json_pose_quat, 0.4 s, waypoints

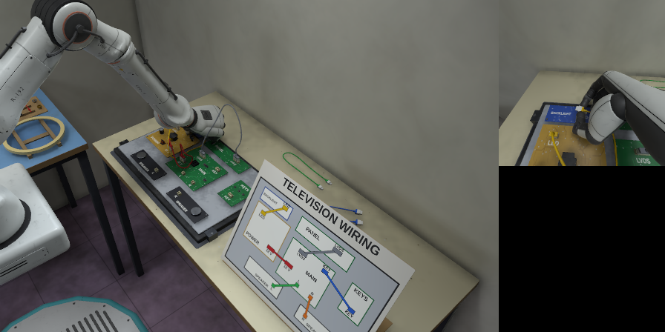R 742 197 33, 10 51 -85, 97 -23 -3, 2, tips 25 49 154, 26 82 157, 9 62 96, -14 59 85, -30 57 77. Base. Camera 105 -854 967, 47 58 -67, 78 -63 0
{"arm": {"position": [0.742, 0.197, 0.033], "rotation": [0.179, -0.757, -0.594, -0.204], "gripper": 0.002, "thumb": [0.025, 0.049, 0.154], "index": [0.026, 0.082, 0.157], "middle": [0.009, 0.062, 0.096], "ring": [-0.014, 0.059, 0.085], "little": [-0.030, 0.057, 0.077]}, "base": [0.000, 0.000, 0.000]}

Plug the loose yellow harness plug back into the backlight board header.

{"arm": {"position": [0.742, 0.197, 0.032], "rotation": [0.179, -0.757, -0.595, -0.204], "gripper": 0.000, "thumb": [0.026, 0.053, 0.152], "index": [0.027, 0.077, 0.154], "middle": [0.009, 0.062, 0.092], "ring": [-0.014, 0.060, 0.081], "little": [-0.030, 0.058, 0.074]}}
